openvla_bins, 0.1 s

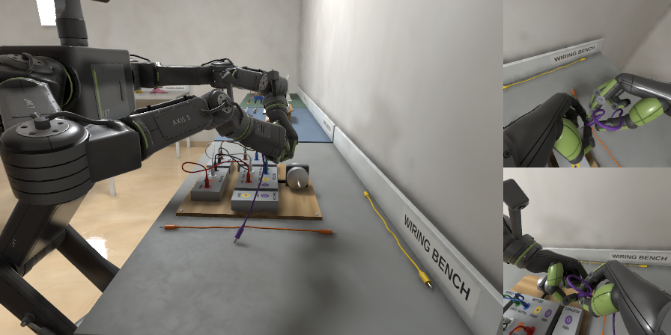R 47 -40 766, 9 43 90, 100 0 -10, 6, tips 15 35 125, 24 54 126, 6 57 126, -10 40 66, -21 39 60. L 45 -22 791, -53 83 -19, -84 -48 24, 0, tips 17 -36 106, 19 -58 108, 7 -45 63, -10 -43 56, -22 -42 51. Base. Camera 407, 0 -94 -33

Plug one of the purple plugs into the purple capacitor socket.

128 128 128 128 128 128 10 128 128 128 128 126 127 128 128 128 128 128 128 128 128 128 128 128 128 128 128 128 0 128 128 128 128 128 128 128 128 128 128 128 128 128 128 128 128 128 128
